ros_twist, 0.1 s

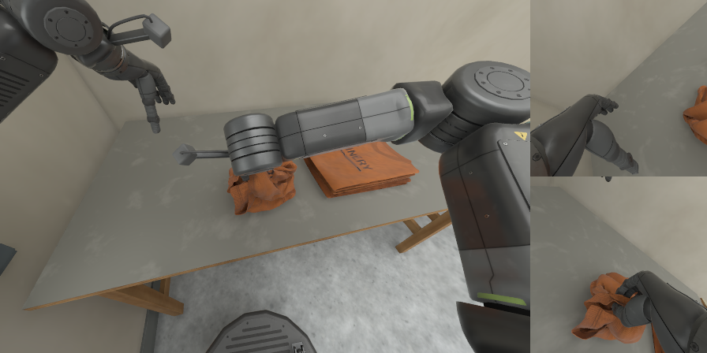R 471 -9 130, 7 0 -100, 100 -2 7, 1, tips 16 45 121, 21 63 125, 4 60 124, -13 56 120, -28 60 109. L 577 171 260, 7 -1 -100, -100 4 -7, 96, tips 15 12 123, 21 -106 124, 4 -106 125, -13 -107 122, -28 -104 102. Base. Head -8 38. Camera 159 -11 467, 67 -10 -73, -13 -99 2

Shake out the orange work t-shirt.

right_twist: {linear: {x: 0.071, y: 0.000, z: 0.186}, angular: {x: 0.06, y: -0.27, z: 0.13}}
right_gripper: {position: 0.000}
right_thumb: {thumb_x: 0.000, thumb_y: 0.000, thumb_z: 0.000}
right_index: {index_x: 0.000, index_y: 0.000, index_z: 0.000}
right_middle: {middle_x: 0.000, middle_y: 0.000, middle_z: 0.000}
right_ring: {ring_x: 0.000, ring_y: 0.000, ring_z: 0.000}
right_little: {little_x: 0.000, little_y: 0.000, little_z: 0.000}
left_twist: {linear: {x: -0.020, y: 0.045, z: 0.025}, angular: {x: -0.03, y: -0.21, z: -0.11}}
left_gripper: {position: 0.096}
left_thumb: {thumb_x: 0.000, thumb_y: 0.000, thumb_z: 0.000}
left_index: {index_x: 0.000, index_y: 0.000, index_z: 0.000}
left_middle: {middle_x: 0.000, middle_y: 0.000, middle_z: 0.000}
left_ring: {ring_x: 0.000, ring_y: 0.000, ring_z: 0.000}
left_little: {little_x: 0.000, little_y: 0.000, little_z: 0.000}
cmd_vel: {linear: {x: 0.000, y: 0.000}, angular: {z: 0.00}}
head: {pan: 0.00, tilt: 0.00}
